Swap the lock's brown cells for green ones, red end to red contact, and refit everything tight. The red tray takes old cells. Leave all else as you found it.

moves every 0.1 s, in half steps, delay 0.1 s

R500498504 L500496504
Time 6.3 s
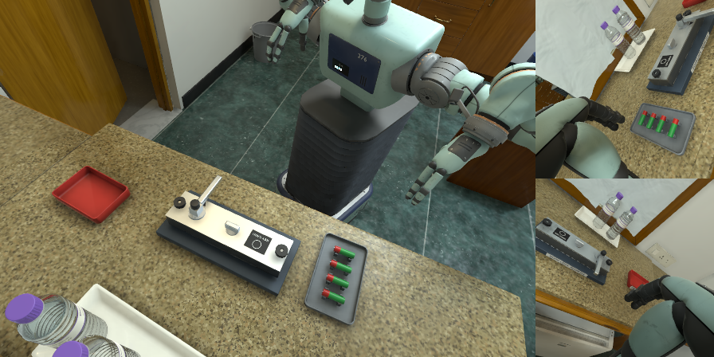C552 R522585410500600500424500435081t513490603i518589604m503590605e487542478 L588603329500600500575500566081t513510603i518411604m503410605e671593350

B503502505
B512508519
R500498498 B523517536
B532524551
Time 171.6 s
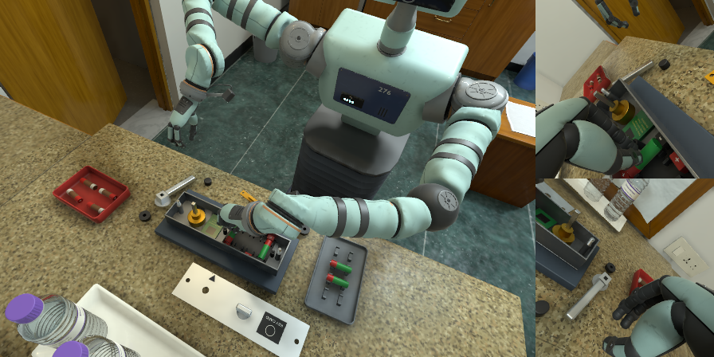C552 R460634381500600500435500424019t513524604i520555605m506555605e467573471 L494645323498600501590502457000t513467605i514456606m505463563e587605321

L502498502i501506498m500500497
L504502500
L504504500m500500497
L504504502m500500497
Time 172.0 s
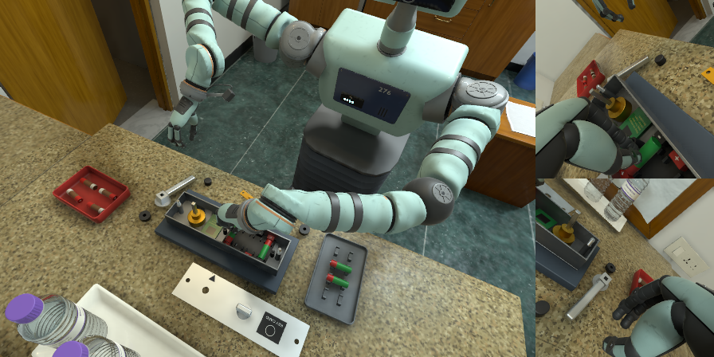C552 R460633380500600500435500424019t513524604i520555605m506555605e467573471 L494645323500600500591500458000t512466605i514457605m505463560e587605321

L502504502t501496498
L502504500
L504504502t501494498i501506498
L504506502t501488497i502511496
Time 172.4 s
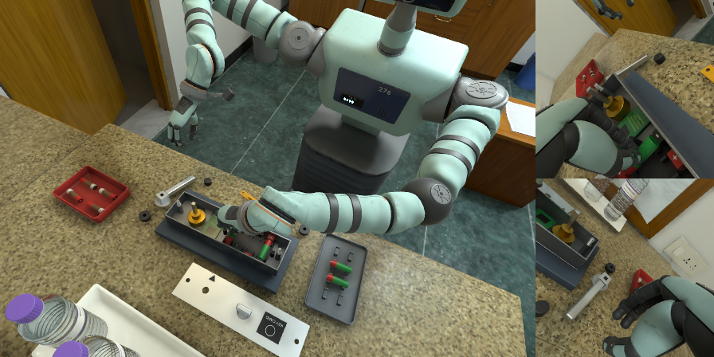C552 R460633381500600500435500424019t513524604i520555605m506555605e467573471 L494647323500600500591500458000t513466604i514458605m505463557e586606321

L504508500t501486496i502513495m501500498
L504508500
L504512500i501513494m500500498
L504516500t501493498i497507497m500499498
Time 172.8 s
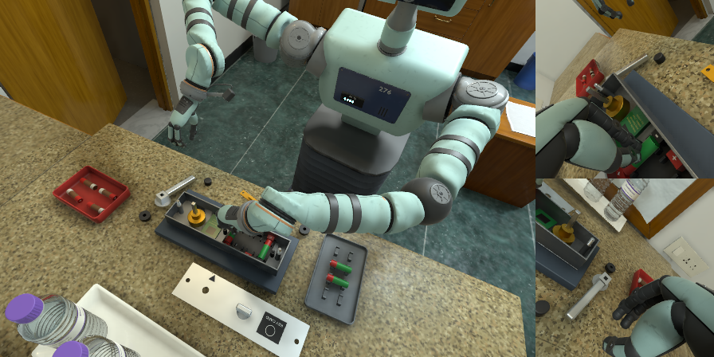C552 R460633381500600500435500424019t513524604i520555605m506555605e467573471 L494647323499600500591501458000t513465605i519459605m506463556e586606322

L506518500m500499500
L504520496i500508497m500500501
L502518496
hold
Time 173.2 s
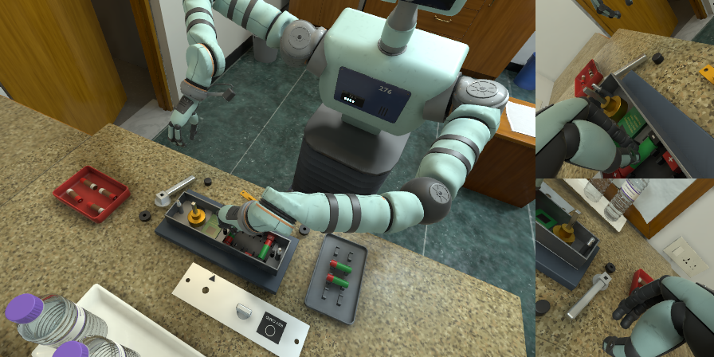C552 R461633381500600500435500424019t513524604i520555605m506555605e466574471 L494648324499600500591501458000t511465605i515458605m505463555e586607322

Lm500500501
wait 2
L504510494
L504502494
L502496494t502497498i500504498m500500501
L502492492t502504499i499495500m500501504
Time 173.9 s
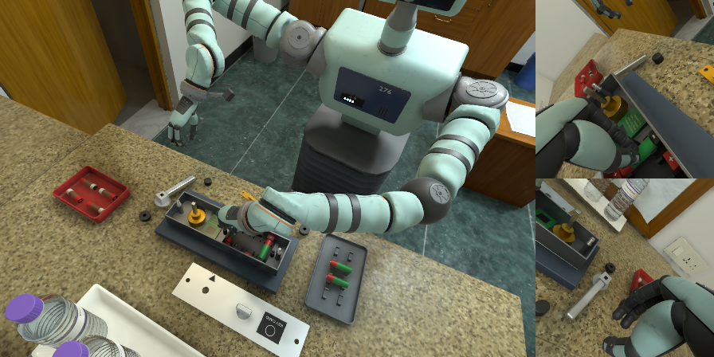C552 R460634381500600500435500424019t513524604i520555605m506555605e466574471 L494648324500600500591500458000t511465605i514458605m505463557e586607322

L500492492t502508500i499489501m500500505
L500494492t502507500i499488501m500500505
L500496496i499490500
L502498500m500500501
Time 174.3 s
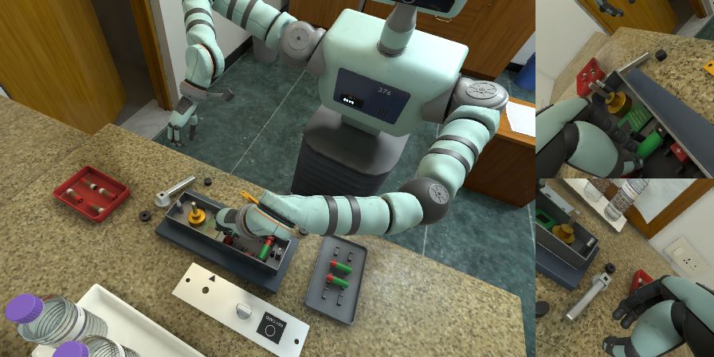C552 R460633380500600500435500424019t513524604i520555605m506555605e467573471 L493647321500600500591500458002t513472605i513452607m505463561e586606322

L504504500t500501500
L504512500
L502512502
L502510502
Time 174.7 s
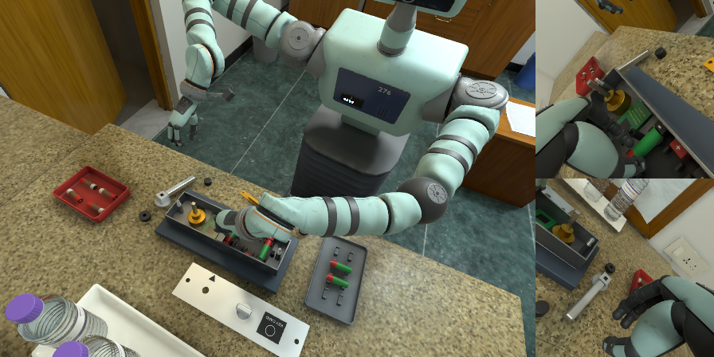C552 R460633381500600500435500424019t513524604i520555605m506555605e467573471 L493649321500600500591500458007t513474604i513447605m505463563e585607322

L504506502
hold
hold
Lt500497500
Lt500495500
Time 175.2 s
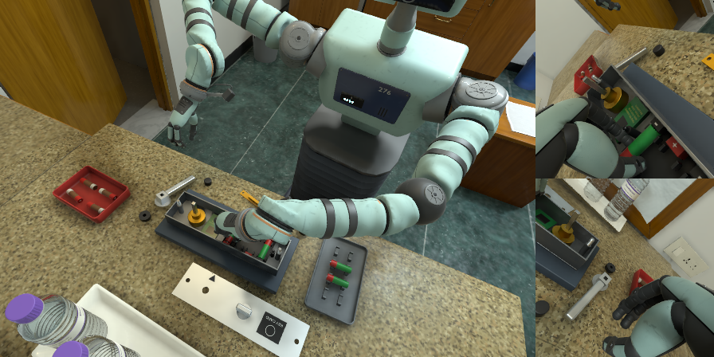C552 R460633381500600500435500424019t513524604i520555605m506555605e467573471 L493650321500600500591500458007t513474604i513447605m505463563e585608323

Lt500495500
Lt500495500
Lt500497499i501504499m500500499
Lt500495498i501507498m500500497
Lt500496498
L504496500t500495498m500500497
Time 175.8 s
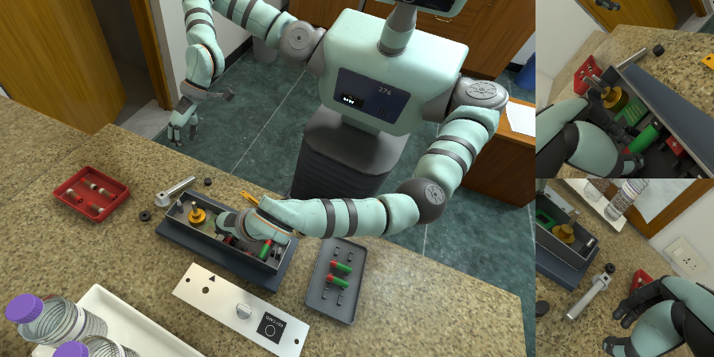C552 R460633381500600500435500424019t513524604i520555605m506555605e467573471 L493650321500600500591500458003t513471605i513448605m505463561e585608323

L504492500i501506499m500500497
L504490502t500496499i501505499
L504490502m500500498
hold
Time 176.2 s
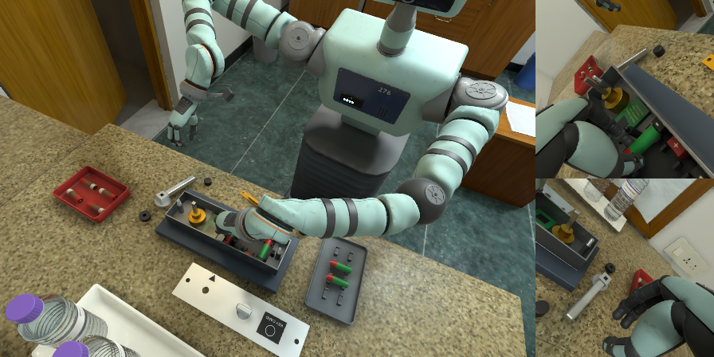C552 R460634381500600500435500424019t513524604i520555605m506555605e467573472 L493650321500600500591500458003t513471604i513448605m506463558e585607323

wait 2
Lt500497499i500503499
Lt500499500i500501500
L504492500t500501500i500499500
L504472500t500502500i500498500
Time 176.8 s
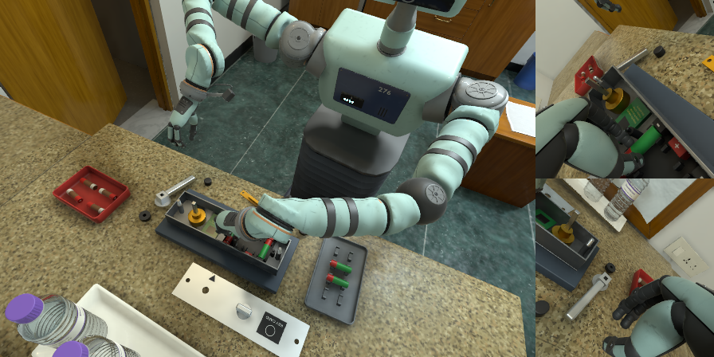C552 R460633381500600500435500424019t513524604i520555605m506555605e467573471 L493649321500600500591500458003t513471604i513448605m506463557e585607323

L506450500500496500500t500500499i500501500e500468494
L522436495500476500500t500504500i500497500m500500502
L545432486500454500500t500504500i500498500
L569450477500442500500
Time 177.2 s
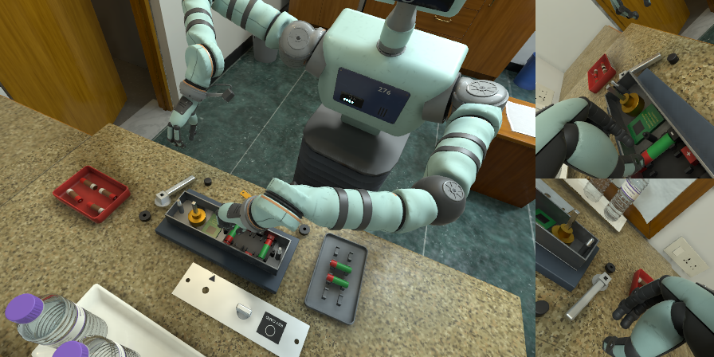C552 R460634381500600500435500424019t513524604i520555605m506555605e467573471 L496638320500600499595500470005t513473604i513446605m506463558e589601319

L587474469500436500500m500500502
L593492467502434500500
L595502466502434500500t500501500m500500502
L595510466502434500500m500500502
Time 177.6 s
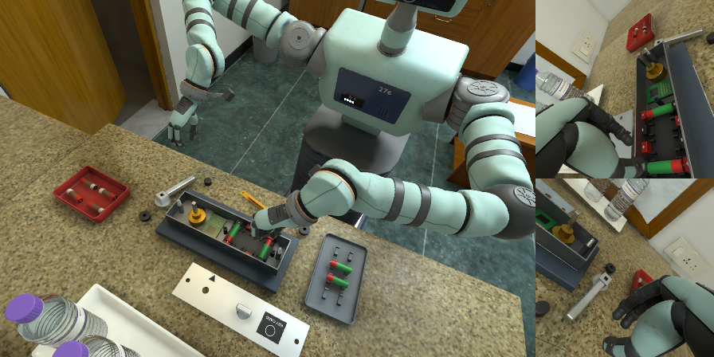C552 R460633380500600500435500424019t513524604i520555605m506555605e467573471 L515634313500600499598501518009t513475604i513445605m506463560e609592308

L593514465500434498500
L591518465500436498500
L591524465500436498500m500500501
L591530465500434498500
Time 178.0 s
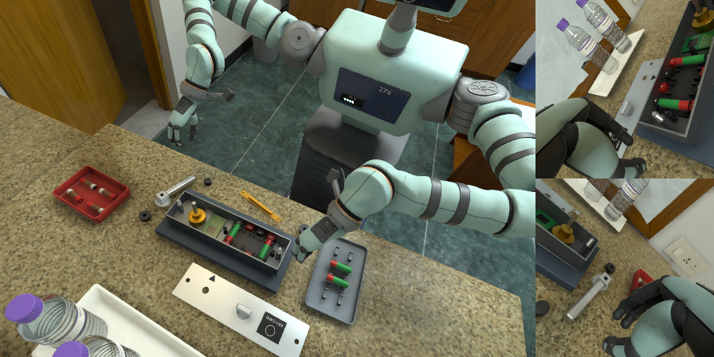C552 R460633381500600500435500424019t513524604i520555605m506555605e467573472 L535638306499600500578501563009t513476604i513445605m506463562e626587305

L587530467500436498500
L569526473500448498500
L549520482500462498500
L526510491500480498500
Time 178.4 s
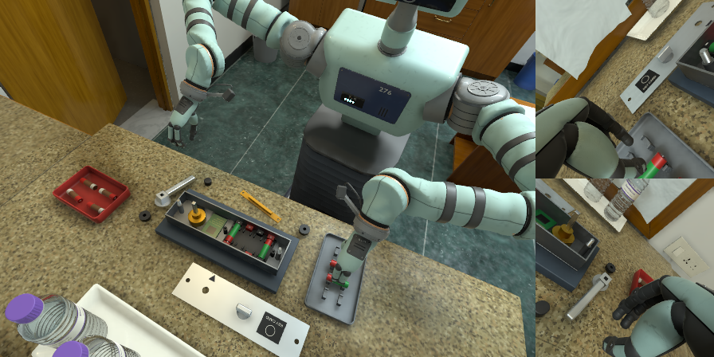C552 R460633381500600500435500424019t513524604i520555605m506555605e467573471 L552644300499600500544500590009t513476604i513445605m506463562e635586305

L510502496
hold
hold
L502514502500498500500
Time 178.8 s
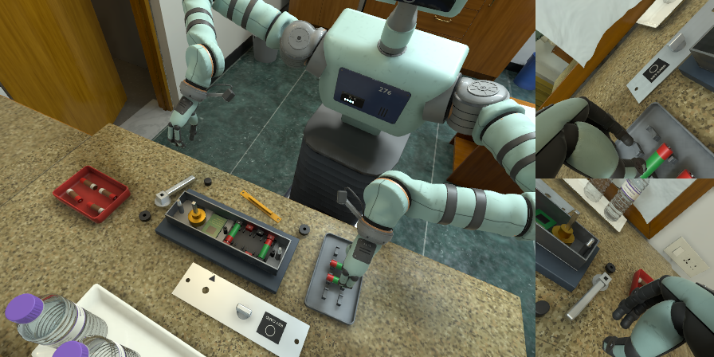C552 R460633381500600500435500424019t513524604i520555605m506555605e467573471 L554645299500600500539500592009t513476604i513445605m506463562e636586305

L502532504
L500532502
L500526502
L502522502
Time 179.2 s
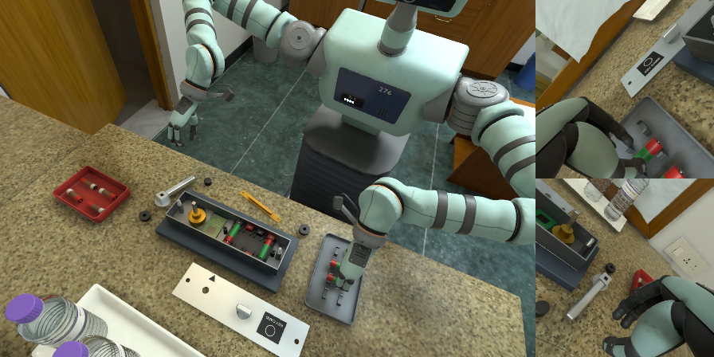C552 R460634380500600500435500424019t513524604i520555605m506555605e467573471 L554652299500600500538500592009t513476604i513445605m506463562e635589305

L502516500t500499501i500503500
L502510500t500496500i500505500
Lt500496500i500505500
L502498502t500495500i500505500
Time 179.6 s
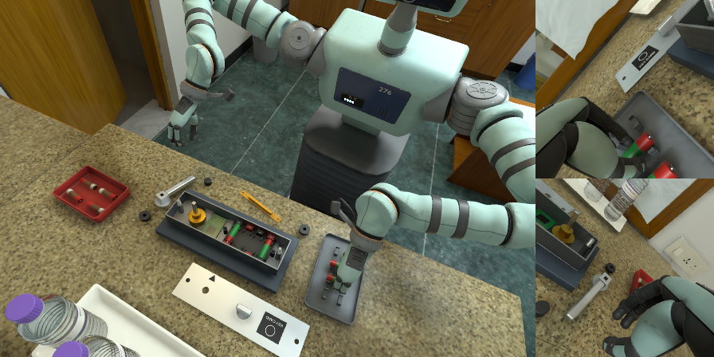C552 R460633381500600500435500424019t513524604i520555605m506555605e467573471 L554655299500600500538500592006t513474604i513448606m506463562e634592305

Lt500499500i500502500
Lt501495499i501506498m500500499
Lt501493497i502509496m500500497
L502494500i501508497
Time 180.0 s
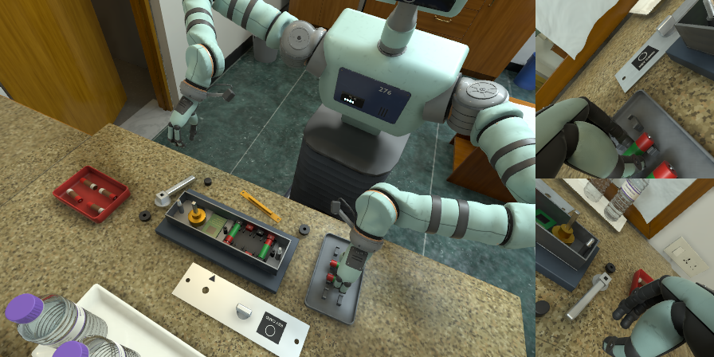C552 R460633381500600500435500424019t513524604i520555605m506555605e467573471 L554655299500600500538500592004t513473605i513450606m506463562e634592305

L502474502500506500500t500490497i501509497m500500497
L496450504500516500500i501508498m500500497
L480436511500534500500
L457432520500554500500t501491498m500500497
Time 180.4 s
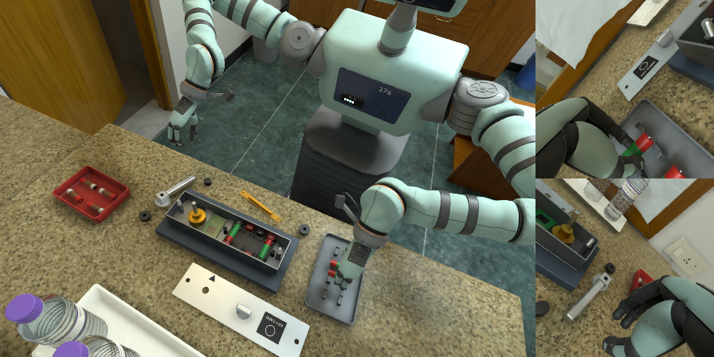C552 R460633380500600500435500424019t513524604i520555605m506555605e467573471 L552648300500600500547500588003t512472604i513450605m506463558e636590305

L441444526500562500500
L429458529500564502500
L423470533500564502500i501509497m500500498
L423476535500564500500
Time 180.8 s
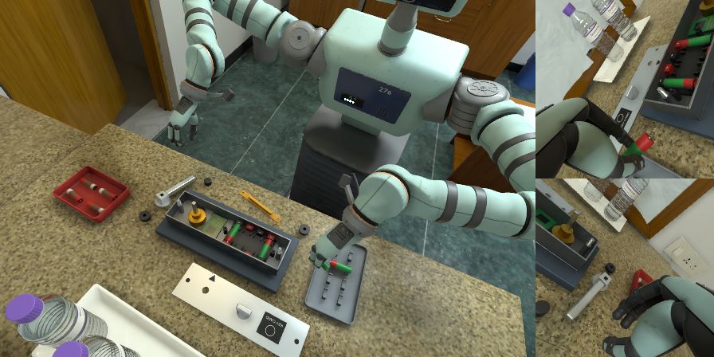C552 R460633381500600500435500424019t513524604i520555605m506555605e467573471 L538638305500600500582500557003t512472604i513450606m506463556e632587305

L421484535500564500500
L419490535502564502500m500499498
L419496535502564502500
L421500535500564502500
